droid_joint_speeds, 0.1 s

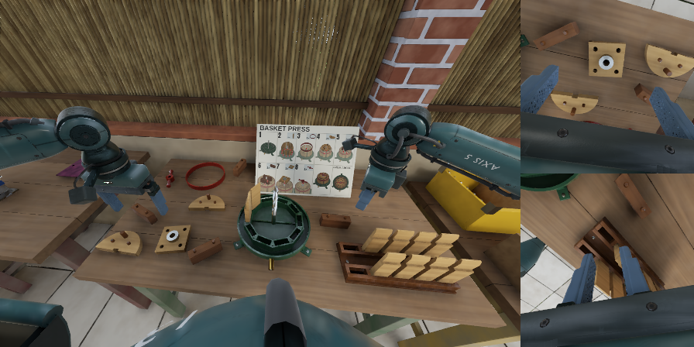R joints 81 53 -75 108 -93 99 -6, 442 -232 228, 1 1 -100, 87 -49 0, 30. L joints 114 77 -110 123 96 -90 45, 359 329 235, 0 0 -100, 0 100 0, 110. Torso joints 437. Base. Camera 114 8 575, 76 7 -64, 9 -100 0

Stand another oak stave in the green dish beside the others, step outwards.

[-0.40, 0.67, -0.11, 0.11, -0.23, -0.46, -1.81, 0.73, 0.00, 0.00, 0.00, -0.01, 0.00, 0.00, -0.01, 0.00, 0.000, 0.000, 0.000, 0.00]
